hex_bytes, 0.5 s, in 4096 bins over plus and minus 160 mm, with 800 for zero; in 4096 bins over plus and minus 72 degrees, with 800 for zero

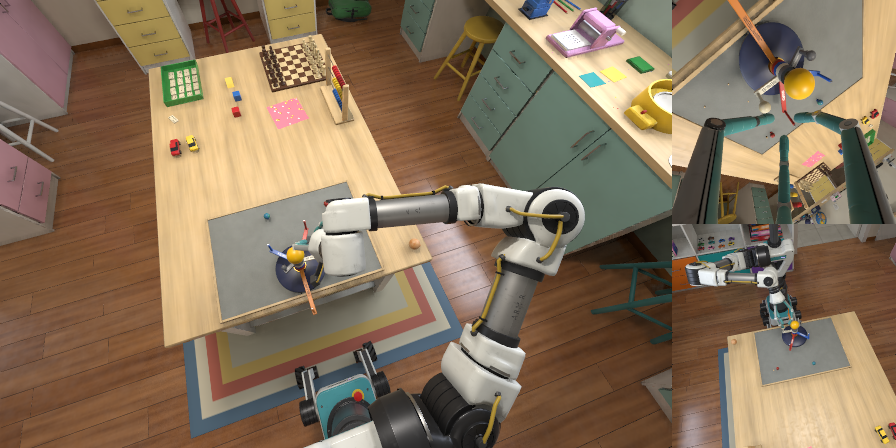R -68 733 288, -27 86 43, -60 -50 62, 35, tips 0 -23 199, 21 12 199, -20 12 200. Base. Camera 927, 0 91 42, 100 0 0

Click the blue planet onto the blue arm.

86297788B80082BC52CD3800800800800800800800800800800800800
